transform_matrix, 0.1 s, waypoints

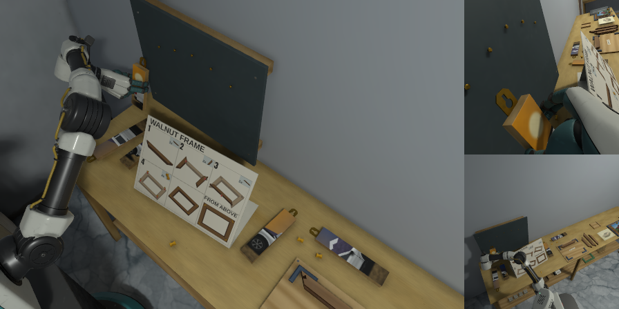R 398 -682 295, 20 -77 -61, -98 -21 -5, 51, tips 16 14 124, 23 81 126, 6 79 126, -10 43 56, -22 42 51. Base. Camera -488 -322 1122, 43 -39 -81, -65 -76 2
matrix: 0.086 -0.977 0.195 0.398 -0.605 -0.207 -0.769 -0.682 0.791 -0.053 -0.609 0.295; gripper: 0.051; thumb: 0.016 0.014 0.124; index: 0.023 0.081 0.126; middle: 0.006 0.079 0.126; ring: -0.010 0.043 0.056; little: -0.022 0.042 0.051
base: 0.000 0.000 0.000

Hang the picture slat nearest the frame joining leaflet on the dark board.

matrix: 0.091 -0.992 0.088 0.378 -0.498 -0.122 -0.859 -0.705 0.863 0.034 -0.505 0.295; gripper: 0.036; thumb: 0.016 0.034 0.121; index: 0.023 0.074 0.125; middle: 0.006 0.065 0.122; ring: -0.010 0.044 0.055; little: -0.021 0.042 0.051
base: 0.001 0.000 0.001
